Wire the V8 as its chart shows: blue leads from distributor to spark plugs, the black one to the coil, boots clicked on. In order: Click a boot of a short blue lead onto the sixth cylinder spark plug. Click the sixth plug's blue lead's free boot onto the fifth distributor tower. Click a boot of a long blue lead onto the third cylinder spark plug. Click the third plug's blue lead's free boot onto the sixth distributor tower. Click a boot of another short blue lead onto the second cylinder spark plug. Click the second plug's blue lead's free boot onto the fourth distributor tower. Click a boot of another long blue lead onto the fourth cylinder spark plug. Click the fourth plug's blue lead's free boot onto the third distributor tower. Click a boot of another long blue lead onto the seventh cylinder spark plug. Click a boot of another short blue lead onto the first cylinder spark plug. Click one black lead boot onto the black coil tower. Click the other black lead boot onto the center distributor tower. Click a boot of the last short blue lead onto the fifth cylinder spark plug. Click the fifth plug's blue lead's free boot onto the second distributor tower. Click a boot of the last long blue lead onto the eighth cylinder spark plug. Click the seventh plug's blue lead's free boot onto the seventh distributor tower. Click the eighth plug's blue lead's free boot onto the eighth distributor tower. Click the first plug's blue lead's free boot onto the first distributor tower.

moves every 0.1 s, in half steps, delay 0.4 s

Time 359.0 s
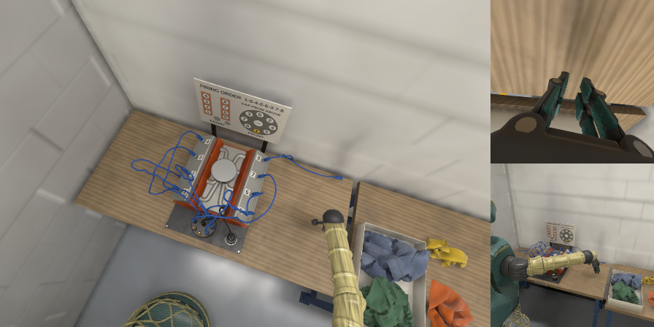C566 R621802299529596501539488591024e575689198

B554501516
B553501516
B550501515
B543501513
B533501510
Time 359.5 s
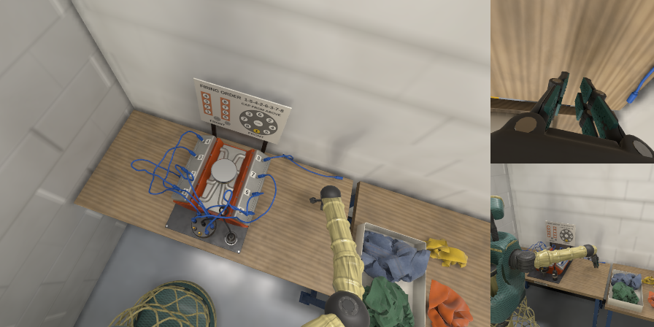C566 R621802334528596502534488593024e581689233

B523501507
hold
hold
hold
hold
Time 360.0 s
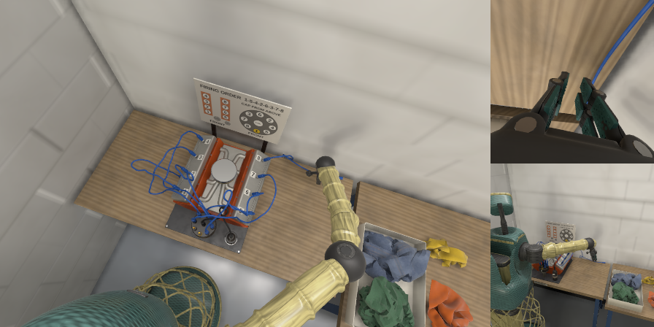C566 R620803366528596503529489595024e584689261

hold
hold
hold
hold
hold
